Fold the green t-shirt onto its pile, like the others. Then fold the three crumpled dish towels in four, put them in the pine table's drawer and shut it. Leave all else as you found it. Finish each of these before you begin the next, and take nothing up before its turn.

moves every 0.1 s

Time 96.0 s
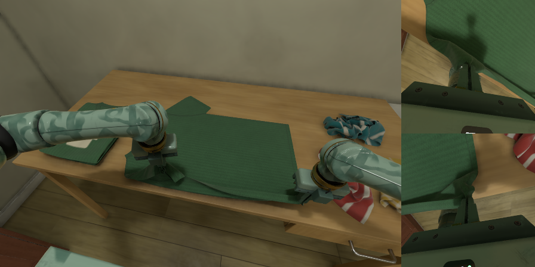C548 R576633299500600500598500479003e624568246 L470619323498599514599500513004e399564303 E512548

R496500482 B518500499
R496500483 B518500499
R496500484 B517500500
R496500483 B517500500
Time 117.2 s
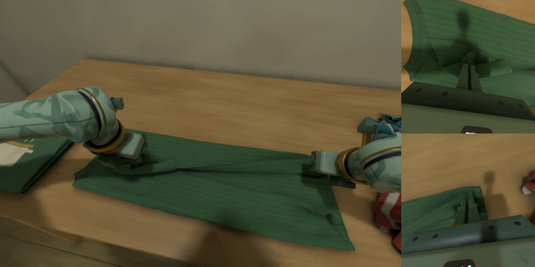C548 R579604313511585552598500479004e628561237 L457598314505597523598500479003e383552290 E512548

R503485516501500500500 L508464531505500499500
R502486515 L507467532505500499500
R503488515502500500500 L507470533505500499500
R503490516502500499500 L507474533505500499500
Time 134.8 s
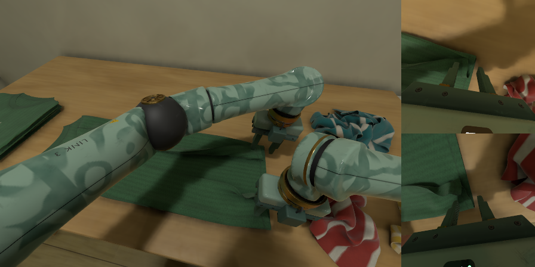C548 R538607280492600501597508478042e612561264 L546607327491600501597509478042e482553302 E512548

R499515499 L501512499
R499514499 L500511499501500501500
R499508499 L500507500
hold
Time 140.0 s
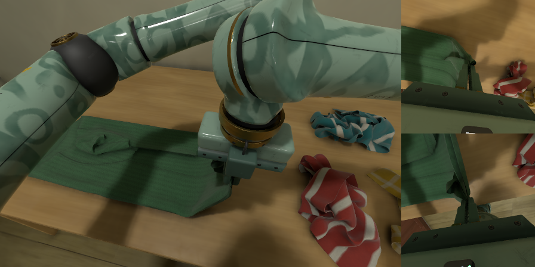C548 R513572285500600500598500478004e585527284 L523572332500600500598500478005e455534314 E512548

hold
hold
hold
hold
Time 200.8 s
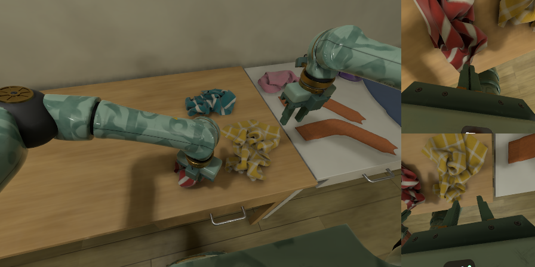C552 R567599336500600500596500527040e621546288 L498627305498600502586503449002e432549295 E488552

R491495499500490500500 L480456510499507499500
R493495499500490500500 L479457510499507499500
R493495499500490500500 L479457510499507499500
R492494499500491500500 L478457509499507499500
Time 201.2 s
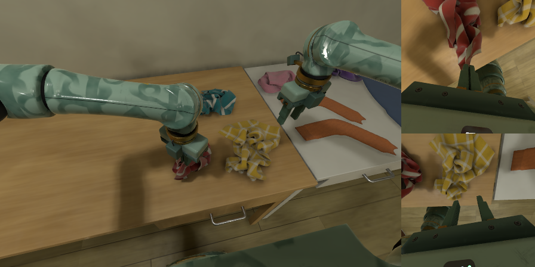C552 R563597336500600500591500541040e619546290 L489609310500600501580500441002e422538294 E488552

R492494499500491500500 L477458509499508500500
R492495499500490500500 L476459509499509500500
R492495499500490500500 L476459508500509500500
R492495499500490500500 L475459508500509500500
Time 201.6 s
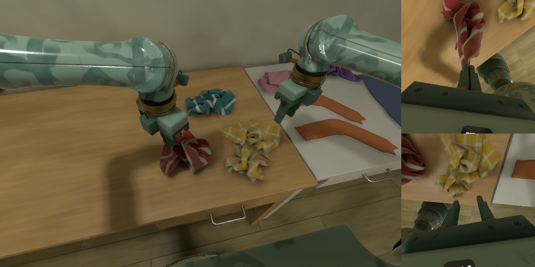C552 R560595336500600500584500554040e618546292 L479592313501600501572500431002e412527290 E488552

R493495499500490500500 L474460507500509501500
R493495499500490500500 L474460507500509501500
R492494499500491500500 L473461506499510500500
R492494499500491500500 L472461506499511500500
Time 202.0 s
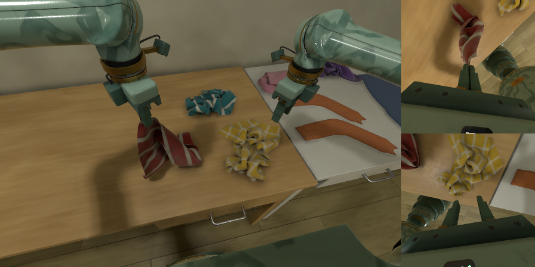C552 R557593336500600500576500566040e616546294 L468576317501600500562500421002e403519284 E488552

R492495499500490500500 L471462506500511500500
R493495499500490500500 L470462506500511501500
R493495499500490500500 L470462505500511501500
R492494499500491500500 L469463505500512501500
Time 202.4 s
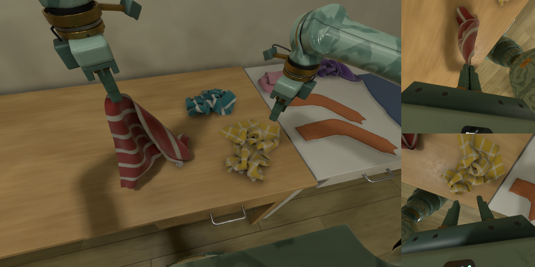C552 R554591336500600500565500576040e614546296 L455560319500600500548500412002e397512278 E488552

R492494499500491500500 L468464504500513500500
R492495500500490500500 L467464504500513500500
R493495499500490500500 L466464503500513501500
R493495499500490500500 L466465503500514501500
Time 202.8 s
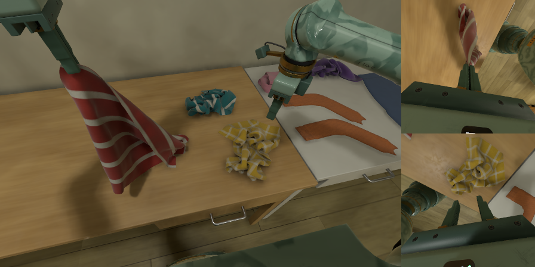C552 R551588335500600500553500585040e612545298 L441544321500600500530500404002e392508271 E488552

R493495499500491500500 L468468503500513500500
R495497499500495500500 L480480502500508500500
L493492500
Le501501502
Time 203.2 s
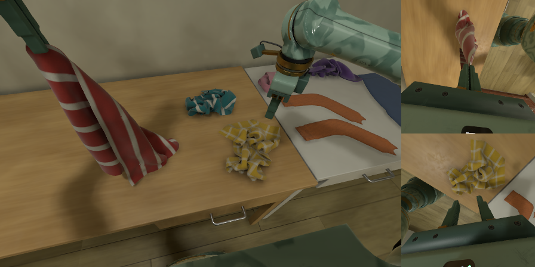C552 R549588335500600500548500588040e611545300 L434537322501600500520500402002e390505268 E488552

R501499500 L501500499500500501500
hold
hold
B500503500
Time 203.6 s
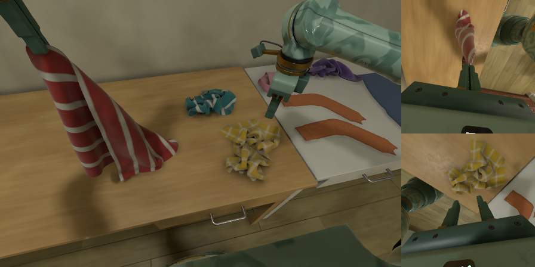C552 R549587335500600500548500588040e611545300 L434538322500600500520500402002e390505268 E488552

B500510500
B500521500
B500531500
B499540500
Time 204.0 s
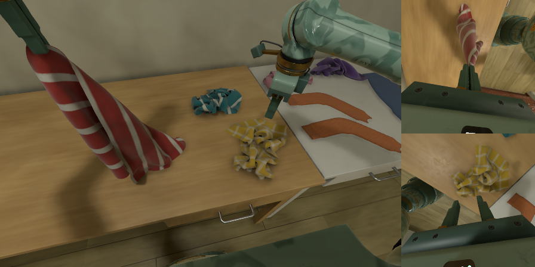C552 R549587335500600500548500588040e612545300 L434538322500600500520500402002e392505269 E488552

B499547500
B500552500
B500556500
B499558500
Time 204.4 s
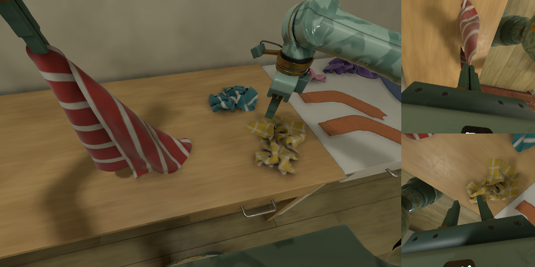C552 R549587335500600500548500588040e613545300 L434538322500600500520500402002e393505269 E488552

B499556500
L500499499 B499553501
B500548501
B500540500
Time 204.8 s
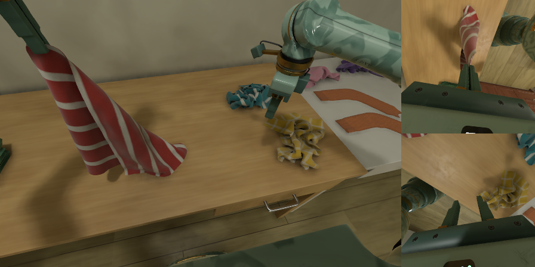C552 R549587336500600500548500588040e613545300 L434538322500600500520500402002e393505269 E488552

B500531500
B500522500
B500511500
hold
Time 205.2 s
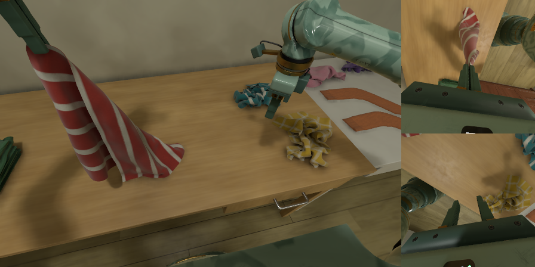C552 R549587336500600500548500588040e611545300 L434538322500600500520500402002e391505269 E488552

hold
hold
hold
hold
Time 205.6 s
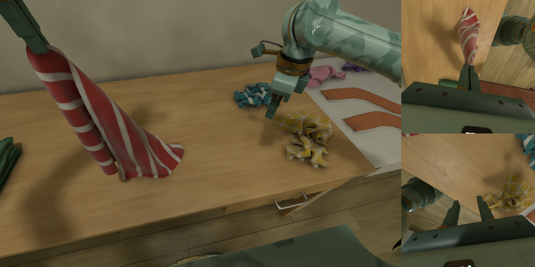C552 R549587335500600500548500588040e611545300 L434538322500600500520500402002e390505269 E488552

E505498
E525491
E553481
E574474
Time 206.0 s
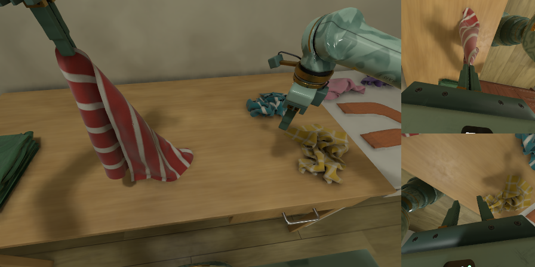C550 R562588328500600500558500581040e618546285 L446538329500600500508500400002e396506281 E495549

E573475
E551483
hold
hold
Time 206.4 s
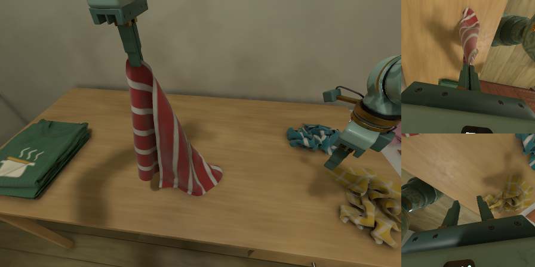C546 R581590311500600500574500567040e628548257 L469540337500600500486500401002e409508301 E508545

hold
hold
hold
hold
